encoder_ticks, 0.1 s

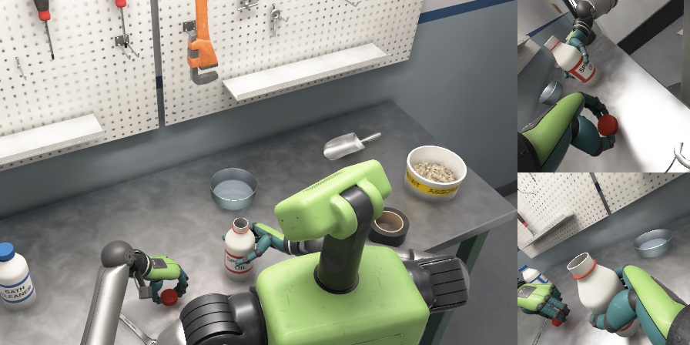R joints 34 36 -63 122 25 -34 98, 428 82 990, -11 90 -42, 99 12 0, 66, tips 16 10 124, 21 96 127, 4 88 125, -13 90 121, -27 90 108. L joints 0 45 4 124 80 -90 -44, 371 265 936, 1 0 -100, -28 96 -1, 35, tips 16 -23 124, 24 -73 125, 7 -72 125, -10 -43 56, -22 -42 51. Camera -570 366 2199, 70 -23 -67, -27 -96 5
2440,2453,1333,3435,2337,1658,3159,66,16,10,124,21,96,127,4,88,125,-13,90,121,-27,90,108,2052,2565,2097,3459,2959,1023,1547,35,16,-23,124,24,-73,125,7,-72,125,-10,-43,56,-22,-42,51

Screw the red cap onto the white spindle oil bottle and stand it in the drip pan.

2442,2454,1333,3436,2339,1655,3159,51,18,52,113,21,82,129,4,71,123,-12,85,122,-27,90,108,2056,2559,2104,3467,2954,1015,1564,20,17,-33,122,24,-68,124,6,-68,124,-10,-42,56,-22,-42,51
